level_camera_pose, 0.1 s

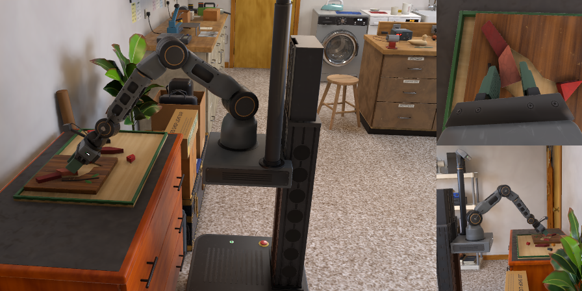R -502 690 1351, -69 71 -13, -19 0 98, 37. Base. Camera 755, 1 41 91, 100 -1 0
R374673588431571487481500598037 B500500500

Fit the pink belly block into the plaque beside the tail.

R374673588431571487481500598033
